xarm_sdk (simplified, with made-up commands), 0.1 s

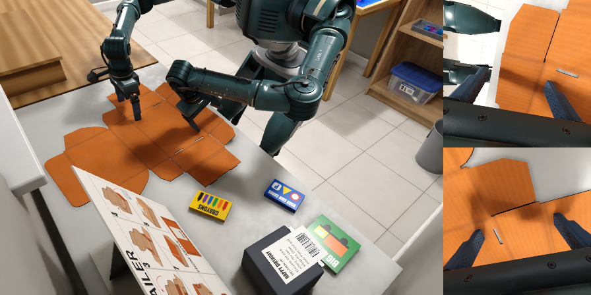R 537 -131 15, 1 0 -100, -6 -100 0, 110. L 387 91 41, -45 -1 -89, 89 0 -45, 89. Base. Camera 860 638 653, -49 -49 -72, -74 67 5
right.set_servo_cartesian([536.9, -131.1, 14.7, -179.9, -0.4, -3.7])
right.set_gripper_position(849)
left.set_servo_cartesian([386.8, 91.4, 41.5, -153.4, 0.2, 90.2])
left.set_gripper_position(686)
base.move(0.0, 0.0, 0.0)

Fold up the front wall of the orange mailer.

right.set_servo_cartesian([536.1, -131.6, 1.9, -179.5, 0.0, -3.6])
right.set_gripper_position(850)
left.set_servo_cartesian([380.2, 87.5, 25.5, -169.4, 0.5, 85.6])
left.set_gripper_position(733)
